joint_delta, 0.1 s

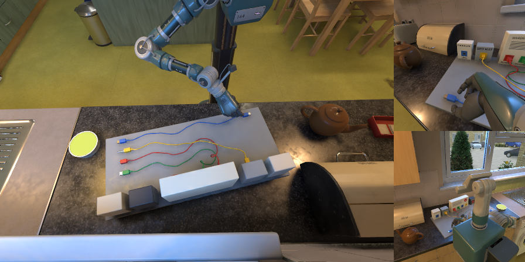R joints 6 58 -30 127 44 -42 62, 434 -97 63, -1 62 -78, 100 0 -1, 17, tips 15 24 124, 15 70 126, 7 43 74, -10 40 66, -21 39 60. Torso joints 801. Base. Camera 850 -387 769, -45 9 -89, 23 97 -3

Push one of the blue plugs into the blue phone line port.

R508477489485485498494501t500500500i500500500m500501500r500501500l500500500 B500500500
